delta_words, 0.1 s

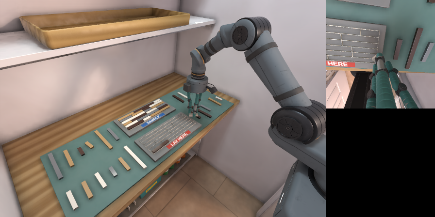R 183 538 679, 4 100 -8, -5 8 100, 24. Camera 612, 2 61 79, 100 -4 0

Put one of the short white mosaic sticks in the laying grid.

R left 27 near 31 tipnear 1 ccw 9 tipright 1 close 5
